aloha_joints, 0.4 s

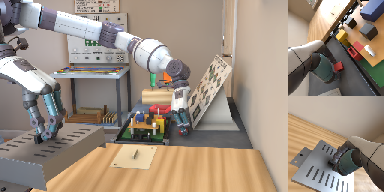R joints 78 97 -68 119 55 -52 57, 580 -578 202, 7 -1 -100, 94 -34 7, 4, tips 21 48 153, 32 71 154, 9 73 154. L joints 93 26 -94 63 111 -43 -77, 865 50 -18, 29 1 -96, 5 100 3, 9, tips 21 -38 153, 23 -81 154, 9 -54 90. Torso joints 503. Base. Camera 910 -1203 448, -16 95 -25, 99 16 -2
[1.623, 0.462, -1.645, 1.097, 1.944, -0.752, -1.349, 0.08, 0.021, -0.038, 0.153, 0.023, -0.081, 0.154, 0.009, -0.054, 0.090, 1.364, 1.695, -1.191, 2.074, 0.963, -0.907, 1.000, 0.03, 0.021, 0.048, 0.153, 0.032, 0.071, 0.154, 0.009, 0.073, 0.154, 0.503, 0.000, 0.000, 0.000]

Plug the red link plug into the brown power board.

[1.653, 0.474, -1.668, 1.125, 1.953, -0.751, -1.327, 0.00, 0.023, -0.055, 0.147, 0.026, -0.064, 0.149, 0.009, -0.054, 0.084, 1.364, 1.697, -1.190, 2.076, 0.964, -0.907, 1.001, 0.00, 0.025, 0.077, 0.141, 0.030, 0.054, 0.146, 0.007, 0.061, 0.149, 0.503, 0.000, 0.000, 0.000]
